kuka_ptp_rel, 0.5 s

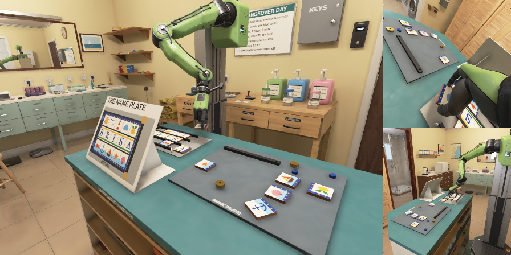R joints -53 63 113 -59 115, 218 -478 92, 0 2 -100, 46 -89 -2, 33, tips 15 13 124, 15 79 125, 6 44 63, -10 42 56. Torso joints 932. Base. Camera 770 -1143 367, -65 69 -32, 73 68 -3

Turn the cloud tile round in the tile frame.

PTP_REL {A1 -4.67, A2 5.30, A3 -9.60, A4 27.98, A5 -20.87}
GRIP(18.0)
